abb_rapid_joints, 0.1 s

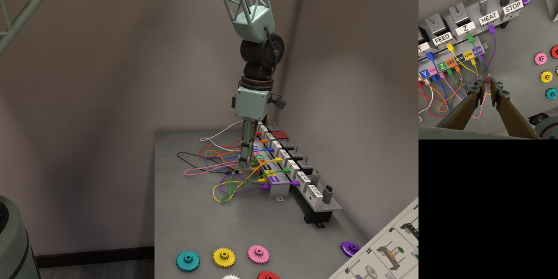R joints 24 36 111 -2 34 54, 675 -290 130, -1 -1 -100, -97 -23 2, 15. Torso joints 166. Base. Camera -18 -588 573, 75 48 -45, 56 -82 8
MoveAbsJ [23.8,35.5,111.2,-1.7,33.7,54.1], vmax, fine, tool0;
g_MoveTo 14.6;
Set_torso [166.2];
Set_base [0.0,0.0,0.0];

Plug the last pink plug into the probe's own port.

MoveAbsJ [20.7,37.5,106.8,-0.4,35.2,49.4], vmax, fine, tool0;
g_MoveTo 0.0;
Set_base [-0.1,-0.1,0.0];
